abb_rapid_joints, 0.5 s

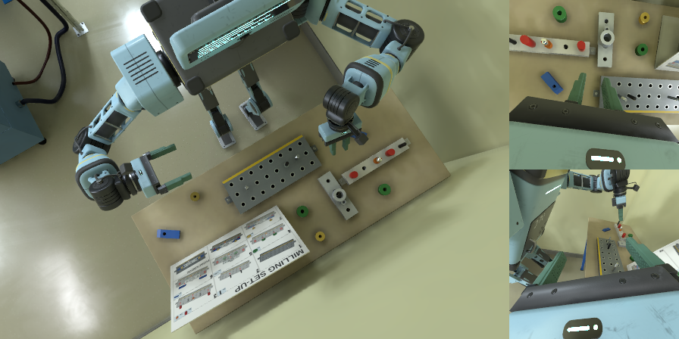R joints 20 55 38 127 -39 84 -70, 311 -297 247, 7 97 -22, 90 3 43, 110. L joints 113 38 -70 118 -108 98 67, 509 136 168, 43 -6 -90, -15 -99 0, 30. Torso joints 413. Base. Camera 558 -179 1199, -12 6 -99, 52 86 -2
T_ROB_R: MoveAbsJ [20.1,55.4,38.5,126.6,-39.0,84.2,-69.7], vmax, fine, tool0;
T_ROB_R: g_MoveTo 110.0;
T_ROB_L: MoveAbsJ [112.9,37.6,-69.7,117.9,-108.4,98.2,66.7], vmax, fine, tool0;
T_ROB_L: g_MoveTo 29.9;
Set_torso [412.7];
Set_base [0.0,0.0,0.0];

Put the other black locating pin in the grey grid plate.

T_ROB_L: MoveAbsJ [109.3,51.2,-70.0,113.9,-112.0,92.8,60.1], vmax, fine, tool0;
Set_base [0.1,0.1,0.0];
